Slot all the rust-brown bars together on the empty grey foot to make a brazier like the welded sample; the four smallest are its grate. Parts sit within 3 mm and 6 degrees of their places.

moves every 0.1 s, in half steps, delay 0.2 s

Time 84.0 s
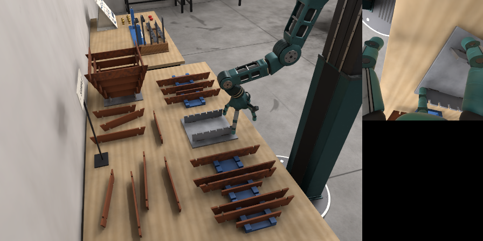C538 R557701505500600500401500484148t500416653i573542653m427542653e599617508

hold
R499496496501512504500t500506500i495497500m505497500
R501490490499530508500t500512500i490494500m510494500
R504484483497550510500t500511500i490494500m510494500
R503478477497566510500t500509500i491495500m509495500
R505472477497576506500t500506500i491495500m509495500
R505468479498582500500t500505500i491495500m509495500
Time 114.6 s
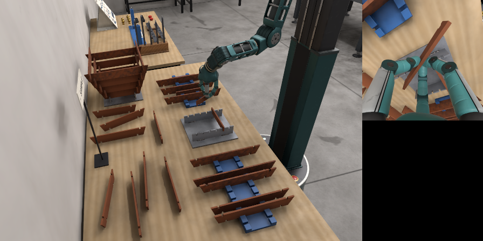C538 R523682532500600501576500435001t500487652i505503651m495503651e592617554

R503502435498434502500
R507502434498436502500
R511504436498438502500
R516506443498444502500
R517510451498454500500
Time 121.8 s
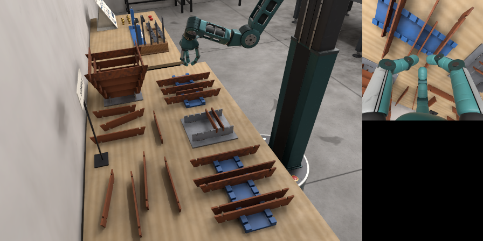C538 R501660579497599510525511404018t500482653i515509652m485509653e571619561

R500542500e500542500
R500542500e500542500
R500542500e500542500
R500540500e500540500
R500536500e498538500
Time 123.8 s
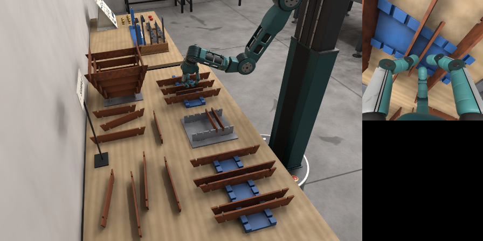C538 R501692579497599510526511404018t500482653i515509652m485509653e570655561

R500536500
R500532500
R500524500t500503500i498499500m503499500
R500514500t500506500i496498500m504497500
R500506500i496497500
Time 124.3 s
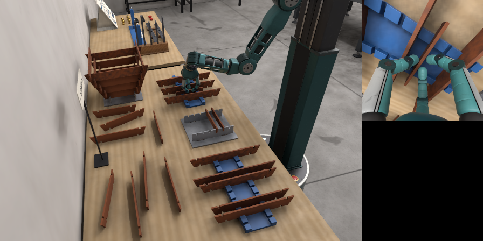C538 R501700579498599510526510404018t500483653i515509652m485509653e572655561

R500502500t500506500i495497500m505497500
Rt500500499i495497500m501500500
Ri495497499
Ri494496499
Rt500502499i497498499m502499499
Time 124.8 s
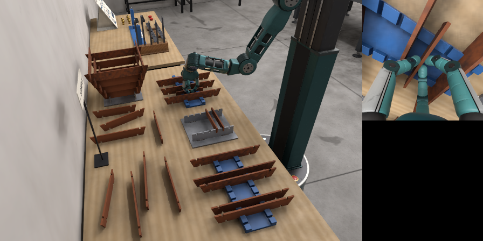C538 R501702579498599510526510404009t500486653i510506653m489507653e572655561

Rt500512495i486492491m514492492
Rt500522488i476486480m525486482
Rt500528483i469482472m530483475
R500500500i471483474
Rm526485477
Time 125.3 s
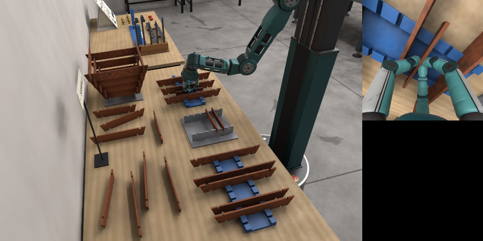C538 R501702579498599510526510404002t500486653i506503651m494503650e572655561

R500494502
R500472502
R500446498500498500500
R503426479500488500500
R510420456500474500500
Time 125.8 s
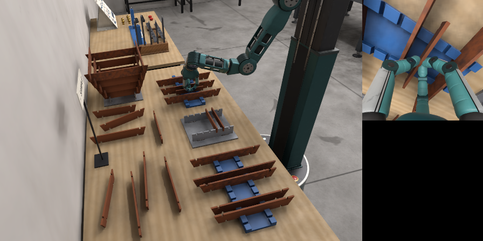C538 R501696579498599510526510404001t500487653i505503651m494503650e571655561

R517438431498460500500
R522466414498450498500
R523484406498446498500
R521494404498444498500
R521498406498444498500
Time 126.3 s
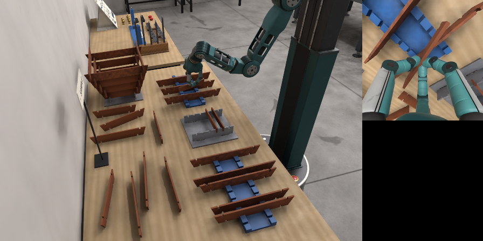C538 R505683562495600508556509418001t500487653i505503651m494503650e575656557

R521498406497444496500
R521496406497444496500
R521498404498444498500
R521498404496444499500
R521498406497444496500
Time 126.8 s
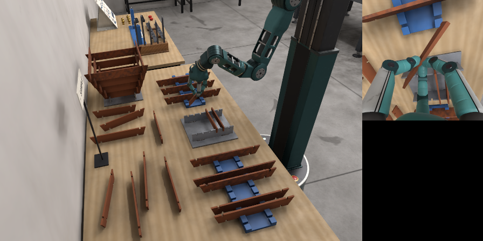C538 R511682536495600504591506458001t500487653i505503651m494503650e581658551

R521498408497446496500
R520500410497448496500
R517504421498454498500
R513510434498460498500
R510520456500474498500
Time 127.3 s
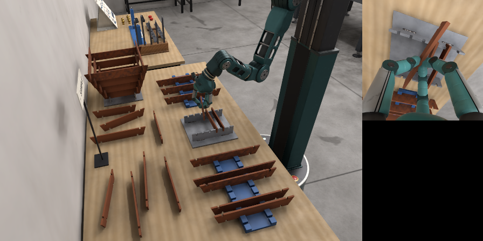C538 R517682511497600500600503509001t500487653i505503651m494503650e583658546

R505526479500488500500
R503520494498496500500
hold
hold
hold
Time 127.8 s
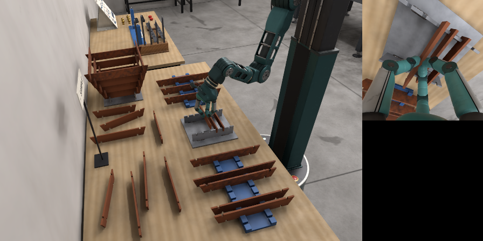C538 R519688502497600500597503525001t500487653i505503651m494503650e584658544

R498508500500498502500
R498516502
R500516502
R500512502
R500510500
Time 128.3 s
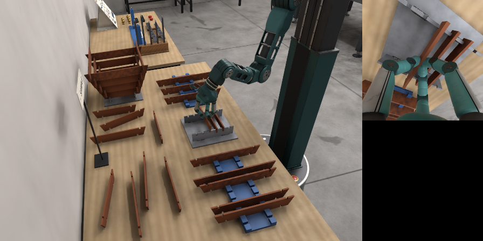C538 R519690502497600500596503526001t500487653i505503651m494503650e585658545

R500510500
R500512500
R500512500
R500510500
R500508500
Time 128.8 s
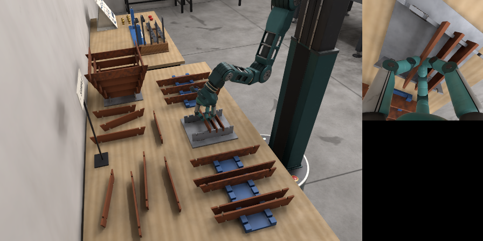C538 R519693502497600500596503526001t500487653i505503651m494503650e586659546

hold
hold
R500502500t500521488i478487482m520488484
Rt500507497i492495495m507496496
Rt500499500i501500500m499500500
Rt500499500
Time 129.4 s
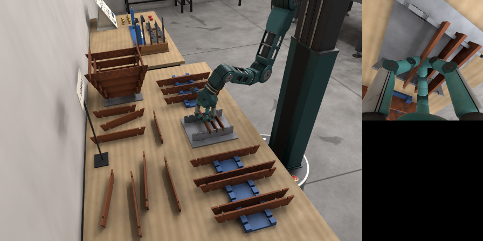C538 R518695502496600499596504526001t500486653i505503651m494503650e587659546

Rt500499500i501501500m499501500
Rt500498499i501501499m498501499
Rt500495499i506504500m494503500
Rt500494499i510506500m491505501
Rt500497500i510506501m492505502
Rt500501500i505503501m495503502
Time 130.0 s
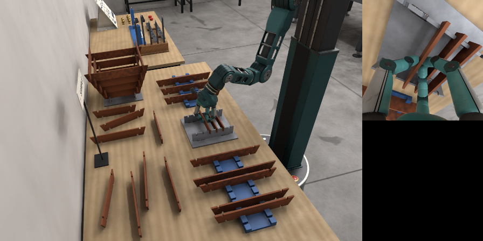C538 R519695502497600499596503526009t500482652i509505651m491505650e587659546

Rt500502500
hold
hold
R500472502
R498446512500506500500m499501501
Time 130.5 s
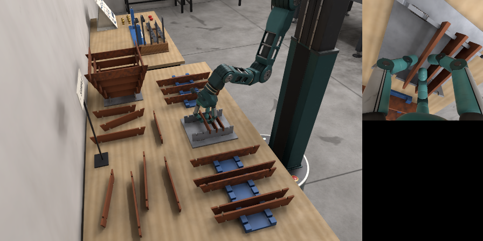C538 R518695502497600499596503526023t500480652i517510652m483510652e587659546

R487450550500520498500
R479468592501534496500
R474484615501544496500
R470496621501548496500
R470502621501546496500
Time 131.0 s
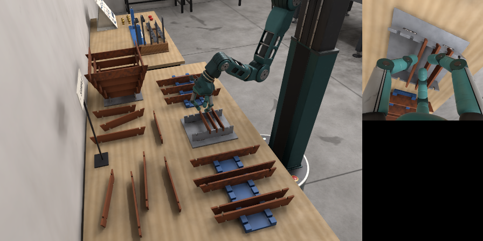C538 R515685516498600500600502508023t500480652i517510652m482510653e584658547

R472502621501546496500
R470502621499548496500
R470504619499548496500
R470504621499546496500
R470502621500546498500
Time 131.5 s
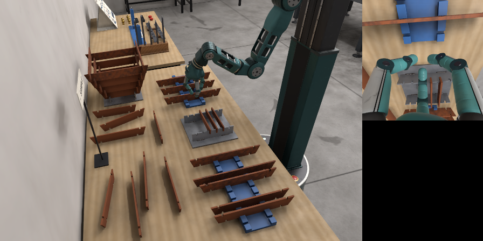C538 R507685550502600499593497463023t500480652i517510652m482510653e580658556

R472502621500546498500
R472504621499548496500
R470504621499548496500
R470504621500546498500
R470504619498546500500
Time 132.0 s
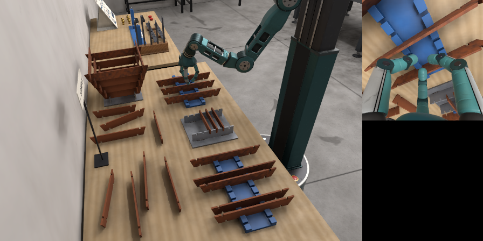C538 R499686583505600495567493426023t500480652i517510652m482510653e570654566

R472506615498544500500
R476510602498540498500
R480514586500534500500
R486522559500522500500
R494528529500512500500
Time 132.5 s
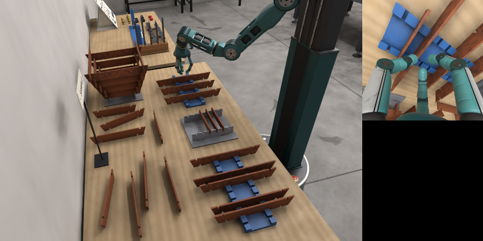C538 R492689614504599490532489406023t500480652i517510652m482510653e557644581

R497520510
hold
hold
hold
R499508496502498502500t500502500i498499500m502499499
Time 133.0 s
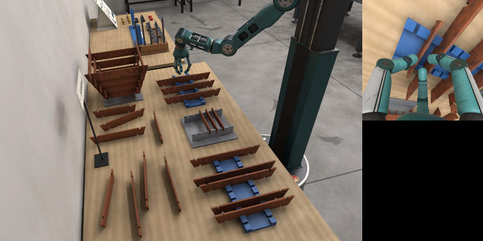C538 R490693620503599490524489404023t500480652i517510652m482510653e554640585

R499516492t500503499i496498499m505497498
R499526494500498500500t500501500i499499500m502499499
R500534498t500503499i496498498m505497498
R500532500t500499501i501500501m499501501
R500522502t500501501i499499501m500500501
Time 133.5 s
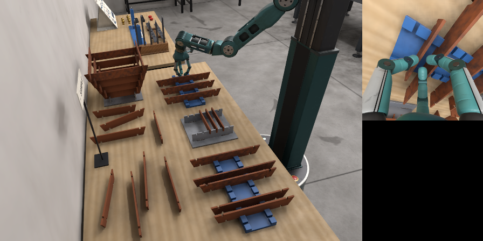C538 R490698619503599490525490404018t500482652i515509652m485508652e555641584

R500512500t500503501i498499501m502499501
R500506500t500505500i496498500
Rt500506500i495497500m504498500
Rt500501500m504498500
Ri495497500m504497500
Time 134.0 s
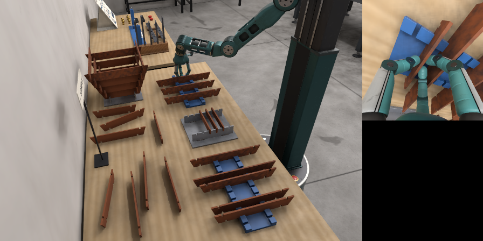C538 R490702619503599490525490404012t500486653i512507653m488507652e555641584

Ri494497499m505497500
Ri494497499m505497499
Rt500501499i495497499m506497499
Rt500512494i487493492m512493492
Rt500522488i477486481m523487482
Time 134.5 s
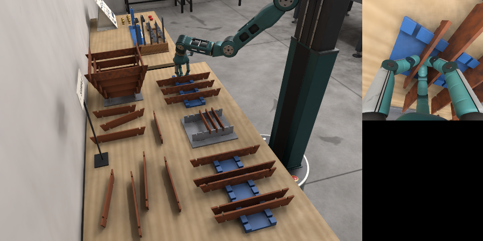C538 R490702619502599490525490404006t500485654i508504653m492505653e555641584

Rt500529482i469482471m530482472
R500500500
R502494500t500527483
R502470500
R501444494500498500500
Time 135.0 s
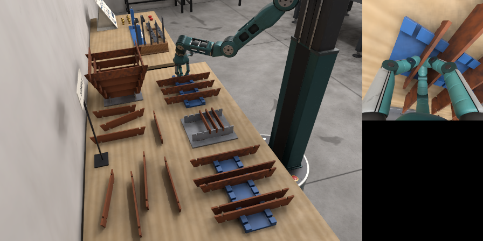C538 R490702619503599490525490404000t500487652i505503652m495503651e555641584

R504426469502488500500
R510424442502478500500
R514444413502468502500
R517468393502460502500
R520484384502456500500
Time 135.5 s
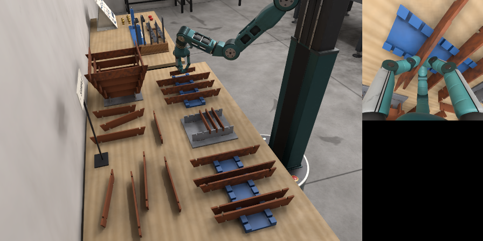C538 R492686611503600492536492407000t500487652i505503652m495503651e557644581

R518492384502456500500
R518496384502456502500
R520498384500456502500
R520498384500456502500
R518498384500458502500
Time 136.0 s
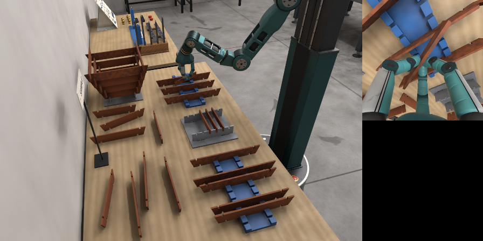C538 R497683579504600497571495430000t500487652i505503652m495503651e566652567

R518498384500458502500
R520498384500456502500
R520498384500456502500
R520498386501456504500
R520498386501456504500
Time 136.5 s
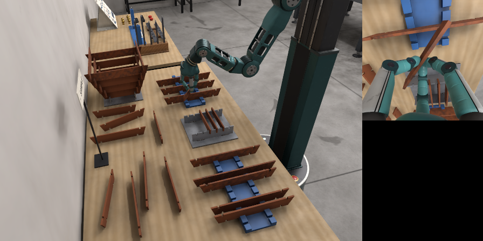C538 R503683547502600500593498464000t500487652i505503652m495503651e574656556

R520498386498458502500
R519500388498458502500
R517502393499458504500
R517506403499464504500
R515510419498470502500
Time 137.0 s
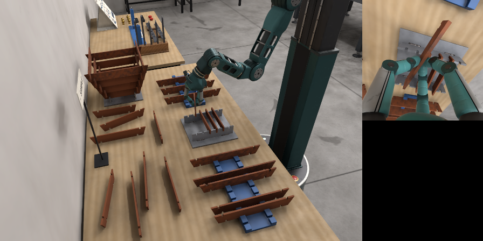C538 R508683516499600501600501505000t500487652i505503652m495503651e577656547

R509520448498480500500
R504526473498490500500
R501518490498496500500
hold
R500498502
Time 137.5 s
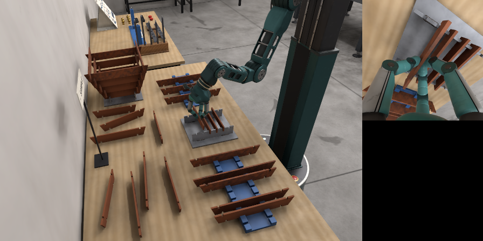C538 R511688500498600500597502526000t500487652i505503652m495503651e578655541

hold
hold
hold
R500508500
R500518500500500498500
R500518500
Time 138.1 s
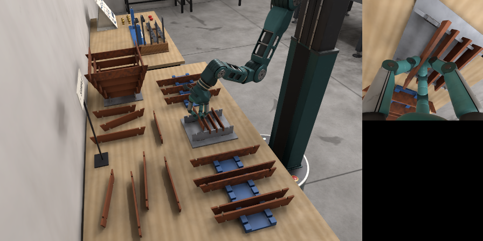C538 R511688500498600500597502526000t500487652i505503652m495503651e579655541

R500512500
R500510500
R500510500
R502510502
R502510502
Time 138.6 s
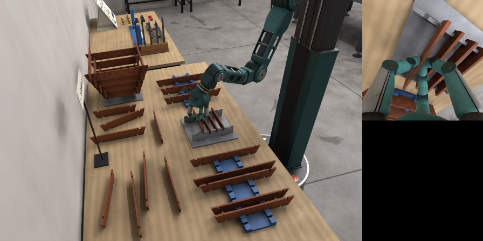C538 R511693500499600500597501526000t500487652i505503652m495503651e579655542

R500510500
R500510500
hold
Ri471483473
hold
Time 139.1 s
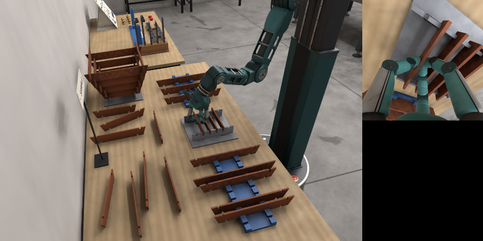C538 R511696500498600499597502526000t500487652i505503652m495503651e580656543

hold
R500502500t500514493i484491489m516491489
Rt500501500i499500500m501500500
Rt500499500i501500500m499500500
Rt500499500i501501500m499501500
Rt500499499i501501499m499501499
Rt500498499i502501499m498501499
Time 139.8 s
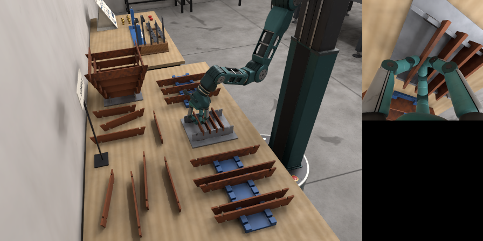C538 R511695500498600499597502526005t500484653i507504653m493504652e580656543

Rt500493499i510506500m492505500
Rt500493499i511507500m490506500
Rt500496500i509505501m492504501
Rt500501501
Rt500503500
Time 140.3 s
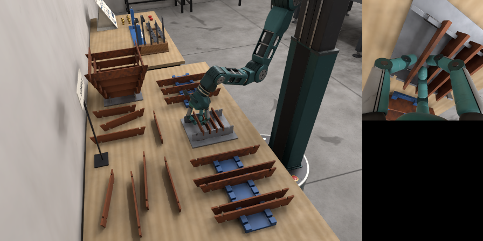C538 R511696500498600499597502526021t500477652i515509651m485509651e580656543

Rt500503500
Rm499501501
Ri503502501
Rm498501501
R502486500t500499500m498501501
R500460500i503502501
R476448501499500504500
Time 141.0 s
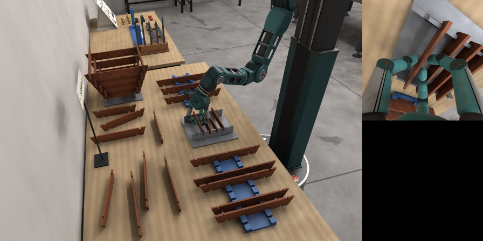C538 R511696500499600499597502526022t500480652i517510652m483510652e580656542

R434456505497500508500i499500500m500500499
R400474508498500512500
R384490510496500517500
R380500511496500517500i499499500
R382502510496500517500
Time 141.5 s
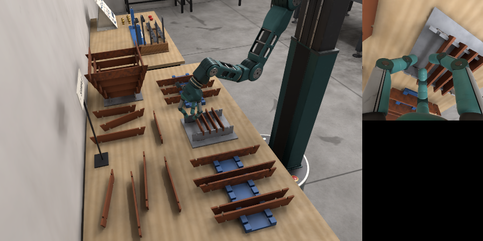C538 R498686501493600498596507526025t500479652i519511653m482510652e571651540

R390506509496500517500
R406512507496500515500
R430520504495500511500
R460530502497500508500
R484528500
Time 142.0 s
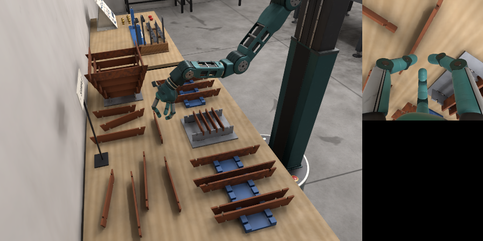C538 R468687503480598495595520525025t500479652i518510653m482510652e555640538

R498514500
hold
hold
hold
R500514498
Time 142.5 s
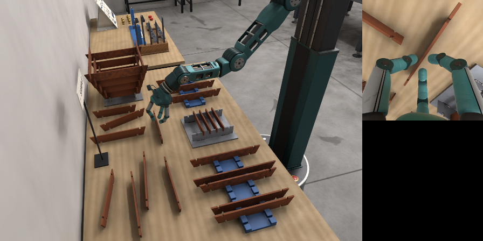C538 R462692503477597494594524525025t500479652i518510653m482510652e552637538

R500528498500502500500
R500530498
R500528500
R500526500
R500522500t500502500i497498500m502499500
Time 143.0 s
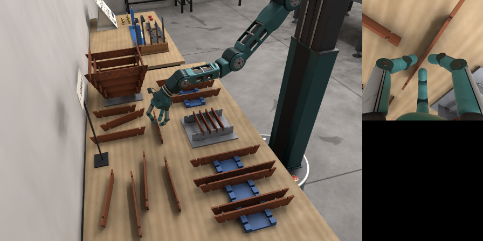C538 R462697503477597494594524524025t500479652i518510653m482510652e552637538

R500514500t500505500i495497500m504498500
hold
R500502500t500505500i495497499m504498500
Rt500505500i495497499m504498500
Rt500505500i495497500m504498500
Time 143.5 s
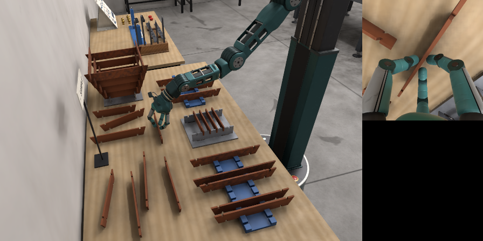C538 R462701503477597494594524524017t500483652i514508653m485509652e551636537

Rt500499500m504498500
Ri495497500m504498500
R500500500t500499499i494496499m504497500
Ri494497499m505497500
Rm505497500
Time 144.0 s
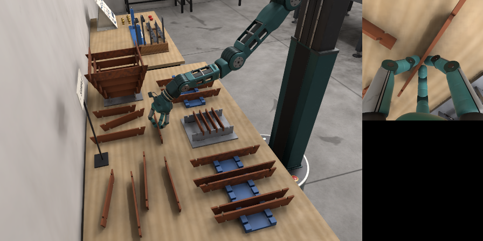C538 R462701503477597494594524524010t500484653i510506653m489506653e551636537

Rt500503499m502499499
Rt500513494i485491490m513493491
R500496500t500522488i474485479m524486480
R500472500t500527483i468481470m530483473
R504446499
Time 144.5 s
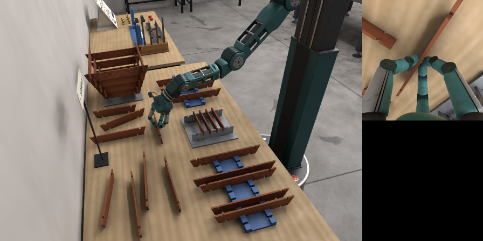C538 R462702503477597494594524524004t500484653i506504654m493504652e551636537

R531434502500500498500
R565434505501500496500t500525485i469482472
R594448505501500494500
R610462505501498492500
R616474506503500490500
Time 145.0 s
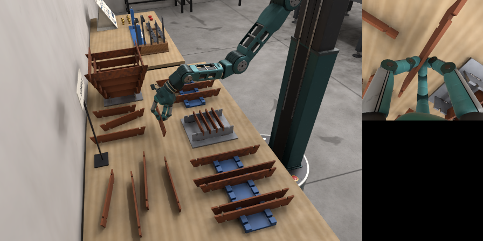C538 R469689504478597495594523524000t500487651i505503652m495503651e558643539

R616476506503500490500
R616476508503500490500
R616476508505500489500
R618478506505500489500
R618478506503500490500
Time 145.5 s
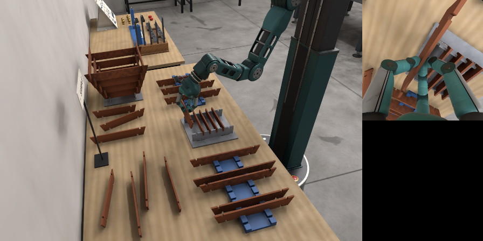C538 R500681506485599496596515525000t500487652i505503652m495503651e576655544

R614482506503500490500
R608492507503500490500
R592512505503500490500
R571530504
R541540502501500496500
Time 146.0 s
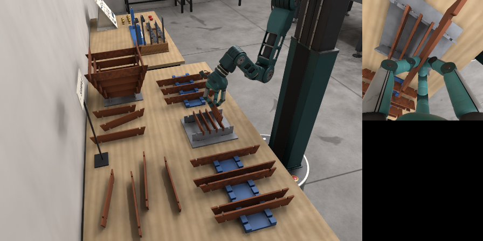C538 R531677508493600498597507525000t500487652i505503652m495503651e591660548

R514538500
R502522500
hold
hold
hold
